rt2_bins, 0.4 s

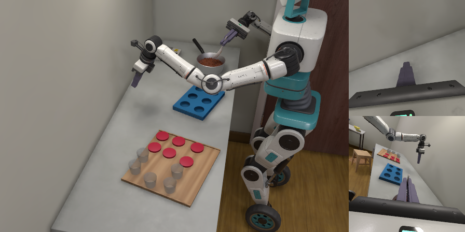R 411 -151 193, 32 92 -24, 92 -24 32, 3. L 701 339 150, 42 -2 -91, -5 -100 0, 0. Base. Camera 5 1566 1091, 29 -72 -63, -93 -38 1

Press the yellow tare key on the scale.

0 134 127 92 127 126 128 255 128 128 128 128 128 128 255 128 128 128
